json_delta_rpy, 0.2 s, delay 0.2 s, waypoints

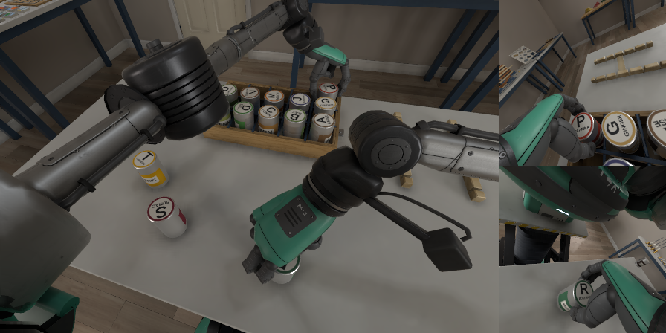R 250 21 887, 1 2 -100, -71 71 1, 43, tips 15 16 124, 24 74 125, 6 73 125, -10 41 56, -22 41 52. L 694 -8 891, -8 -10 -99, -50 87 -4, 49, tips 15 -12 124, 24 -76 126, 6 -75 125, -10 -42 56, -22 -42 51. Base. Head 17 43. Camera 152 24 1244, 57 21 -79, 29 -96 -5

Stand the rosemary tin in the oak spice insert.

{"right": {"position": {"x": -0.2, "y": 0.0, "z": 0.1}, "grip": 0.30, "thumb": {"thumb_x": 0.9, "thumb_y": 14.9, "thumb_z": -2.1}, "index": {"index_x": -0.9, "index_y": -7.0, "index_z": -1.1}, "middle": {"middle_x": -0.2, "middle_y": -7.4, "middle_z": -2.0}, "ring": {"ring_x": -0.1, "ring_y": 0.1, "ring_z": -0.4}, "little": {"little_x": 0.3, "little_y": 0.1, "little_z": 0.0}}, "left": {"position": {"x": -0.7, "y": 0.7, "z": 28.3}, "grip": 0.77, "thumb": {"thumb_x": -0.1, "thumb_y": 10.1, "thumb_z": 0.1}, "index": {"index_x": 0.0, "index_y": -15.1, "index_z": 0.0}, "middle": {"middle_x": 0.0, "middle_y": -15.8, "middle_z": 0.0}, "ring": {"ring_x": 0.1, "ring_y": 1.6, "ring_z": 5.2}, "little": {"little_x": 0.9, "little_y": 2.3, "little_z": 5.2}}, "base": {"forward": -0.4, "left": 0.3, "turn_left": 0.0}, "head": {"pan": -0.1, "tilt": -0.1}}
